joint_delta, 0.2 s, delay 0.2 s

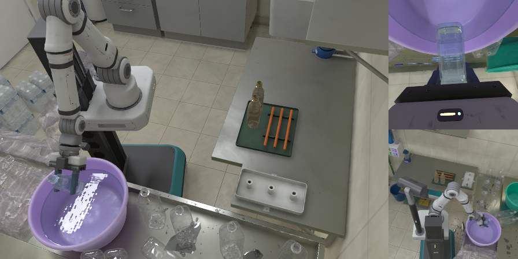R joints 100 17 139 0 -26 0, -24 -503 954, -13 -76 -64, 99 -16 0, 50. Torso joints 477. Camera 526 -988 1892, -10 62 -78, 99 7 -8

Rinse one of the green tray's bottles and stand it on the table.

R500525496500480500496
